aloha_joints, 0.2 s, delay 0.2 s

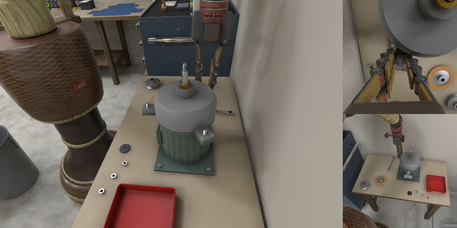R joints -12 34 29 70 -7 48 80, 695 112 904, 0 -9 -100, -90 -43 4, 20. Torso joints 254. Camera 881 -316 1191, -45 60 -66, 83 55 -6
[-0.201, 0.587, 0.512, 1.223, -0.116, 0.835, 1.402, 0.15, 0.254]

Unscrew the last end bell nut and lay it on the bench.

[-0.201, 0.594, 0.516, 1.215, -0.116, 0.833, 1.655, 0.07, 0.254]
